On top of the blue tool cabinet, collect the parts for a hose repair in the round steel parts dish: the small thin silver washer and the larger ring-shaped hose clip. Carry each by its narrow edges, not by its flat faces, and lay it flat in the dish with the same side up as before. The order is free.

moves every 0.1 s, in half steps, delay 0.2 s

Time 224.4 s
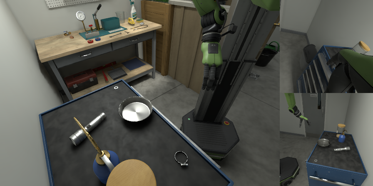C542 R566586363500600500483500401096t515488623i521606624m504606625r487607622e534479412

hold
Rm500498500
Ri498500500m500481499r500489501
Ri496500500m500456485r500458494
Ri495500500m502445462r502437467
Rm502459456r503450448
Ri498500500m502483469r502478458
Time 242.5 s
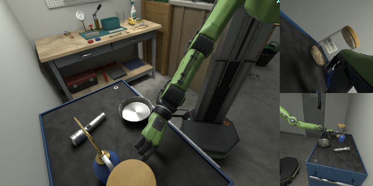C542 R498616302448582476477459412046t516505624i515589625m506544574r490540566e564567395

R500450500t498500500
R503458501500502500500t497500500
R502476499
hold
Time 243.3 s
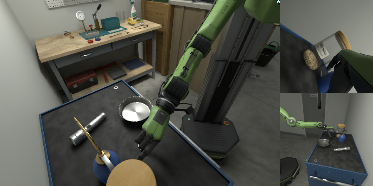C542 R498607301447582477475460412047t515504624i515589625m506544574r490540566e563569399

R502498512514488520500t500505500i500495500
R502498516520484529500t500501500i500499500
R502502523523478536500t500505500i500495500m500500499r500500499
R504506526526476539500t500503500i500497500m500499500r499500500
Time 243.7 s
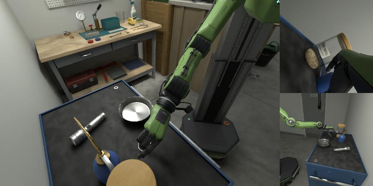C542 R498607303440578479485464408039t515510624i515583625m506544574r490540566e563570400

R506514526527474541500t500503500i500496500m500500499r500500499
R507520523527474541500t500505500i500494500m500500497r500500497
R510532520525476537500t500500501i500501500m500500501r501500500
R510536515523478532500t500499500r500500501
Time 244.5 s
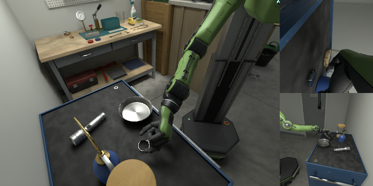C542 R500614311415548477526498403034t515513624i515581625m506543574r490540566e565577410

hold
hold
R500504500499500498500
R500508500
R500510500
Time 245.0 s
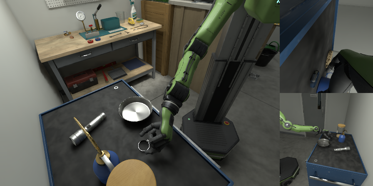C542 R500616311415547476527500404034t515513624i515581625m506543574r490540566e565577410

R502510499
R502510499
R500510500
R501512502
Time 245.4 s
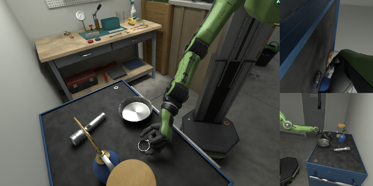C542 R500618311415547476527500404034t515513624i515581625m506543574r490540566e566577409

R501512502
R500512500500500500500
R500510500
R502510499
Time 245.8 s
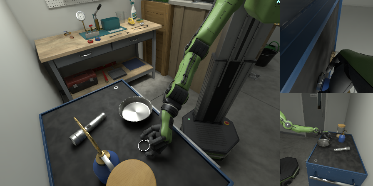C542 R500620311415547476527500404034t515513624i515581625m506543574r490540566e566577408

R502512499
R501512502500500500500
R501516502
R500518500
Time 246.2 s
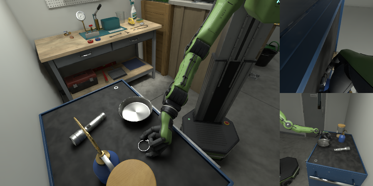C542 R500622311415547475528499404034t514513624i515580625m506543574r490540566e566577407

R499502498t503500500i501500500
R500500500t504500501
hold
R501504502500500500500t503501501
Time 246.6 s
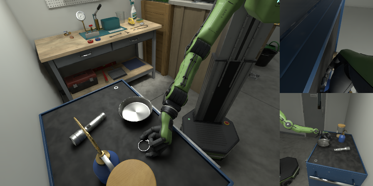C542 R500622311415547475528499404034t513513624i514581625m506543574r490540566e567577407

hold
Rt504501500i501500501
Rt502505500i500495501
R501504502i500495500
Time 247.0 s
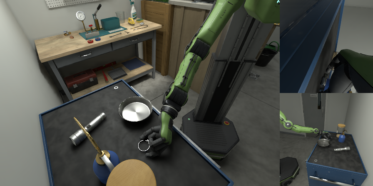C542 R500622311415547475528499404034t514513625i515581625m506543574r490540566e566577407

R501504502t501505500i500494500
Rt501505500i500493500
Rt501505500
Rt501505500i500492500
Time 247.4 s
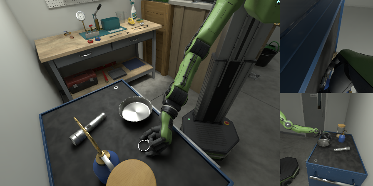C542 R500622311415547475528499404029t514516625i515577626m506543574r490540566e566577408

Rt502505499i501492499
Rt502502499i501496499
Rt502506499i501493498m500500499r500500499
Rt502508499i501492498m500500497r500500497
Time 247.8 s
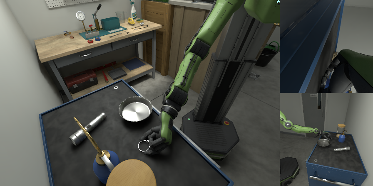C542 R500622311415547475528499404023t513519625i514572626m506543574r490540566e566577408

R501500502
R500494500t502507499i501493499m500500497r500500497
R500484500t502506499i501494499m500500497r500500497
R500476500500502500500t501505499m500500497
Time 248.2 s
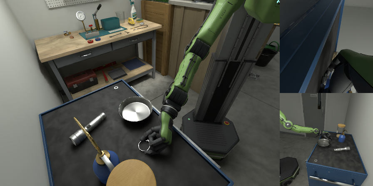C542 R500622311415547475528499404023t514519624i515571625m506543572r490540563e566577408

R500470500t500505499r500501498
R500468500500502500500
R502470499r500501500
R502482499
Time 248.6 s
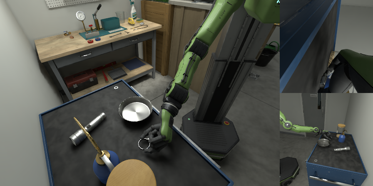C542 R500618311415547476527499404023t515519624i515571625m506543568r490541560e566577409

hold
hold
R499498498500504496500
R500496496502510489500
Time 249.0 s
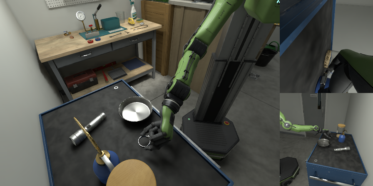C542 R500614311415547476526499404023t515519624i515571625m506543568r490541560e565577410

R505494492500518477500t499506499
R509492490500526468500
R510488487499532460500
R510486487498538456500
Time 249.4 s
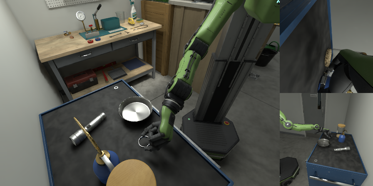C542 R501613310420557484517497402023t514519624i515571625m506543568r490542560e565576408

R510488487495542455500
R511488489493544455500
R511488489492544456500
R511488489490544459500
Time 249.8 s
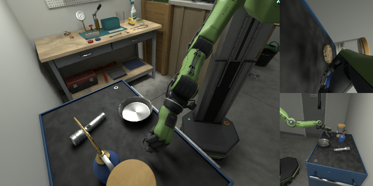C542 R504612309440580502488494401023t514519624i515571625m506543568r490542560e565571399

R512488491487546460500
R512488491484546463500
R510490492481548467500
R510492492477548468500
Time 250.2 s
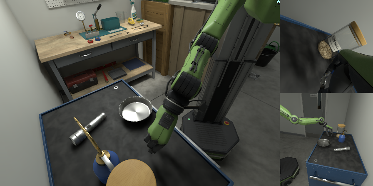C542 R507610307468594510455494411023t514519624i515571625m506543568r490542560e565564391

R510492494474548471500
R509494495471548475500
R507496495467546476500
R507498495462544478500
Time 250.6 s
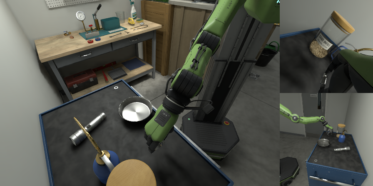C542 R510609305492600500426494433023t514519624i515571625m506543568r490542560e565562388

R507500495459542482500
R507504497454538481500
R508508499450534483500
R505512502449530483500
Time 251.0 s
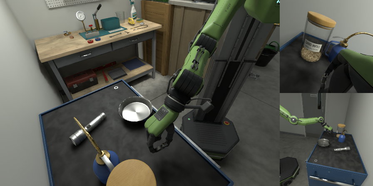C542 R512608303502596473408491461023t514519624i515571625m506543568r490542560e565566392

R504518505446522482500
R503524507443516481500
R504528509448510482500
R501526508455506483500
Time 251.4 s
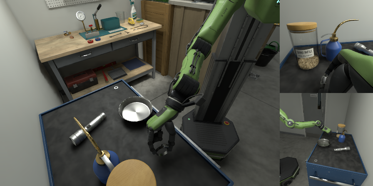C542 R513611302505579438402493483023t514519624i515571625m506543568r490542560e566574402

R500520506467504487500
R500512504479502491500
hold
R501502502497500499500
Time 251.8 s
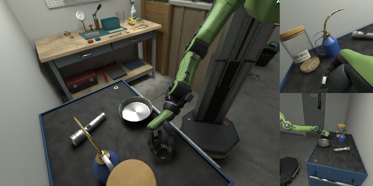C542 R513615303509557418401499488023t514519624i515571625m506543568r490542560e566578410

hold
hold
R500506500
R500512500
R500514500500498500500
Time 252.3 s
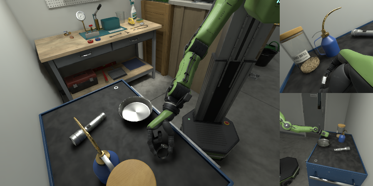C542 R514615303510555417401500488023t514519624i515571625m506543568r490542560e566578411

R499508498
R500506500
R500504500t501504500i501496500
Rt500501500i500499500
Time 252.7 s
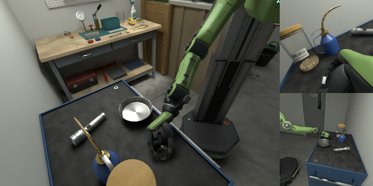C542 R513618303510555417401500488023t514519624i515571625m506543568r490542560e567578410

Rt500499500i500501500
Rt500498500i500502500
Rt500497500i500503500
Rt500496500i500504500
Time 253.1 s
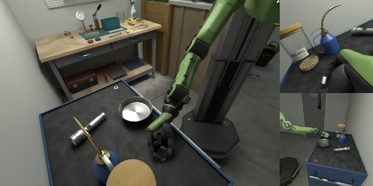C542 R513618303510555417401500488024t514518624i515572626m506543568r490542560e567578410

Rt501495500i500507500m500500503r500499503
Rt501497500m500500504r500499504
Rm500500504r500499504
Rm500500503r500500503
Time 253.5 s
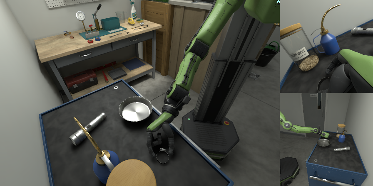C542 R513618303510555417401500488031t514514624i515577626m506543569r490541561e567578410

R501500502
R499500509r500500501
R498498516
R497496520503500501500
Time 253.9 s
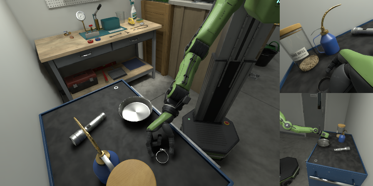C542 R513618303510555417401500488034t514513624i515580626m506543573r490540566e567578410

R498494522504502500500
R498490522515504501500
R499482520525506503500
R501480514532506505500
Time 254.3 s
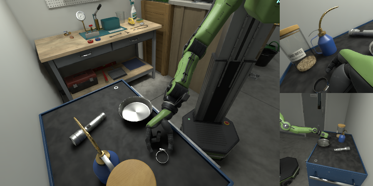C542 R513618307510556418401500488034t514513624i515580626m506543574r490540566e565579414

R501484508536506503500
R503488501533504502500
R503492497529500502500
R501496497518498502500
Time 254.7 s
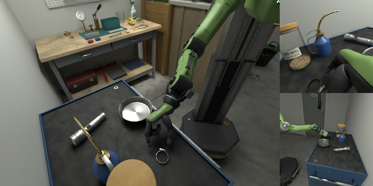C542 R512615311505572431400500493034t514513624i515580626m506543574r490540566e564578414

R500498500
R501500502502500499500
hold
hold
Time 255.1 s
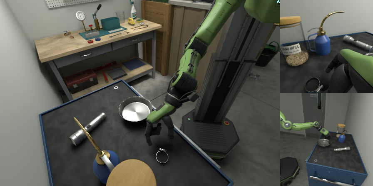C542 R513614311504581441400500493034t514513624i515580626m506543574r490540566e564577410

hold
R499504498
R500508496
R502508493498498501500
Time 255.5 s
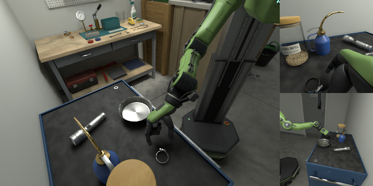C542 R513614311504581442400500493034t514513624i515580626m506543574r490540566e564577410

R501506491
R500506489500498500500
R502506489
R502504489500498500500
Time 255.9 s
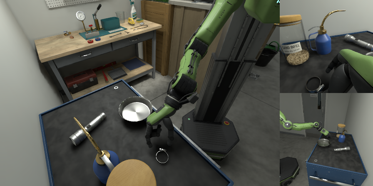C542 R513616310505581441400500492034t514513624i515580626m506543574r490540566e565576409

R503504490500498500500
R501504491500498500500
R501504491500498500500
R500504489
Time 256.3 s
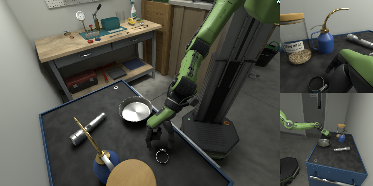C542 R513617307506581441400500490034t514513624i515580626m506543574r490540566e566576406

R502504489500498500500
R500504489500498500500
R500504489500498500500
R500504489500498500500
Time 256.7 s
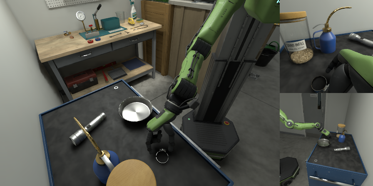C542 R513618305507581441401500489034t514513624i515580626m506543574r490540566e566575404

R502504489500498500500
R503504490500498500500
R501506491500498500500
R500508494
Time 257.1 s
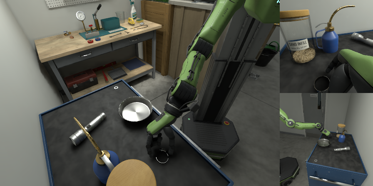C542 R513619303508581442401500487034t514513624i515580626m506543574r490540566e567574401

R499510498500498500500
R500510500
R501512502
R501516502500498500500
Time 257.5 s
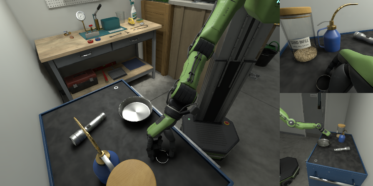C542 R513620301508581442401500486034t514513624i515580626m506543574r490540566e567573399

R499500498500500500500
R499500498
R497500499
hold
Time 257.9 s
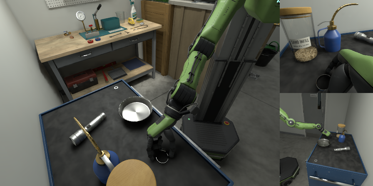C542 R514620302508580441401500485033t516513624i515581626m506543574r490540566e568573399

hold
Ri500501499
Rt500505500i500495499
Ri500495500
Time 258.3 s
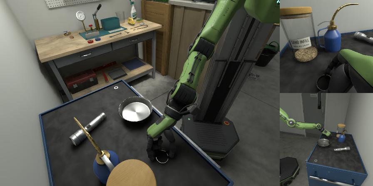C542 R513620301508580441401500486034t515513624i515580626m506543574r490540566e567573399

hold
Rt500504500i500496500
Rt499504500i500495500
Ri500495500
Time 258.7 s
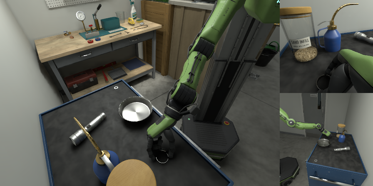C542 R513620301508580441401500486028t516517624i515576625m506543574r490540566e567573399

Rt499504500i500496500
Rt499502500i500498500
Rt500505499i501495499m500500498r500500498
Rm500500497r500500497
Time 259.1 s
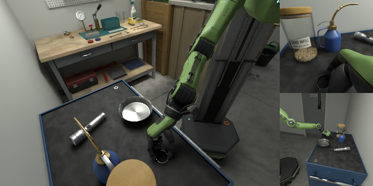C542 R513620301508580441401500486024t516519625i515572626m506543574r490540566e567573399

Rt500506499i500494499m500500497r500500497
R501492502i500496499m500500497r500500497
R501484502t500505500
R500474500500502500500m500501498r500501498
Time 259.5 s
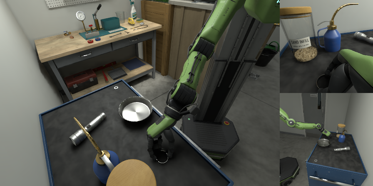C542 R513620301508580441401500486023t516519624i515571625m506543571r490540563e567573399

R500470500500502500500
R500468500500502500500
R500470500500502500500
R502480499
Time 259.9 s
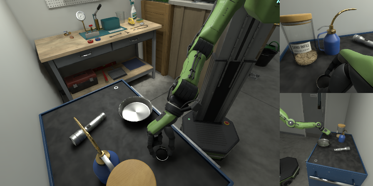C542 R513615302507581441401500487023t515520625i515572625m506544568r490541561e567573400

hold
hold
R500500500
R495494510500504500500
R488488524502508499500
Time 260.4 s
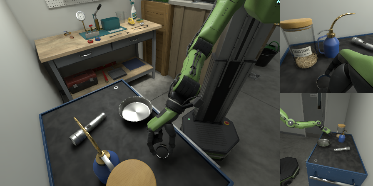C542 R513612302507581441401500488023t515520625i515572625m506544568r490541561e566573401

R476478548502514499500
R465470571500522500500
R457466594500528500500
R451470605500534500500
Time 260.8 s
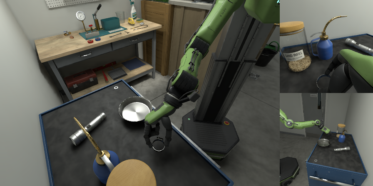C542 R510609309503581441400500496023t515520625i515572625m506544568r490541561e564574405

R448476610501536502500
R448486610501536502500
R453504600501534502500t501505499i501495500
R457518583500528500500t501506499m500500499r500500499
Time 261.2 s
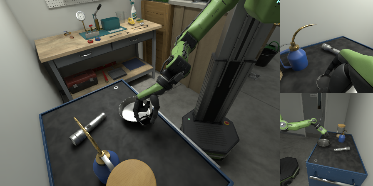C542 R499603331488581442402499520023t515520625i515572625m506544568r490541561e555573422

R470526555499520498500t501505499i500495499
R483524528501510497500i500495499
R495516508501504497500
R499506503m500500501r500500501
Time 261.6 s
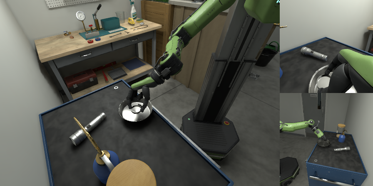C542 R491607346478581445407500537023t516520624i515572625m506544567r490541560e550570433

hold
hold
hold
hold
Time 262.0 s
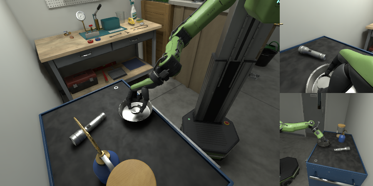C542 R491608346478581446407500538023t516520624i515572625m506544568r490541560e550570433

R500504500500498500500
R500508500
R500512500500496500500
R500512500500496500500
R500512500500496500500
